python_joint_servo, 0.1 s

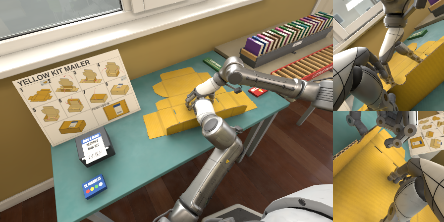R joints 42 28 -47 93 63 -61 -34, 640 -28 15, 16 2 -99, 10 99 4, 104, tips 9 -10 133, 25 109 136, 6 113 135, -11 113 131. L joints 12 15 -51 116 -29 -68 49, 546 24 68, 44 -4 -90, -87 20 -44, 20, tips 16 -26 122, 17 -78 123, 6 -47 80, -11 -43 71. Torso joints 647. Base. Camera 120 288 649, 64 -17 -75, -33 -94 -7
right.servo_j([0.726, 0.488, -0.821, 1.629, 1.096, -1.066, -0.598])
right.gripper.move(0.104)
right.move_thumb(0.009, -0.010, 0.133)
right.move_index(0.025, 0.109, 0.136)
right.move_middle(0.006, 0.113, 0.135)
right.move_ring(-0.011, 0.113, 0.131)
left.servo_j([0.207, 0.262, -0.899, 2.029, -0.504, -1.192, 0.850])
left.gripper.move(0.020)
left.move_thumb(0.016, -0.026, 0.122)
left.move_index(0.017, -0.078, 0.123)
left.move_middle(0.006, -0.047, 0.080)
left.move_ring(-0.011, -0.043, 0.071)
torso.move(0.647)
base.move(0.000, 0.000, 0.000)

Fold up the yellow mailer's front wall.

right.servo_j([0.718, 0.480, -0.834, 1.598, 1.108, -1.059, -0.626])
right.gripper.move(0.090)
right.move_thumb(0.011, 0.004, 0.136)
right.move_index(0.028, 0.097, 0.138)
right.move_middle(0.007, 0.112, 0.136)
left.servo_j([0.256, 0.264, -0.869, 1.951, -0.479, -1.124, 0.867])
left.gripper.move(0.005)
left.move_thumb(0.016, -0.032, 0.121)
left.move_index(0.017, -0.079, 0.123)
left.move_middle(0.006, -0.047, 0.081)
left.move_ring(-0.011, -0.044, 0.071)
torso.move(0.646)
